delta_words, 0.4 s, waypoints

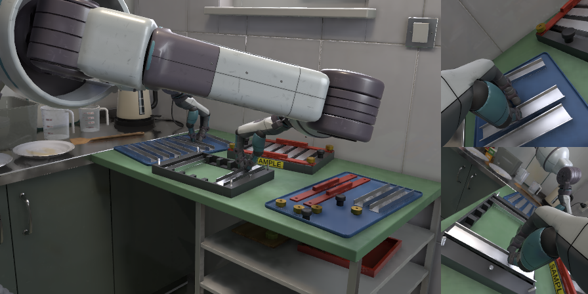R 86 424 1330, -14 98 14, -77 -20 61, 0, tips 21 49 153, 31 66 154, 6 67 154. L -80 450 1719, -4 100 -4, -70 -6 -71, 7, tips 21 -45 153, 30 -71 155, 6 -72 155. Base. Camera 477, 1 27 96, 100 -2 0

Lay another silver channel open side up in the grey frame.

R right 1 down 11 tipnear 3 tipright 2t502517493i499489495m500494497 L right 1 down 1 tipaway 0t500500500i500500500m500500500 B500500500
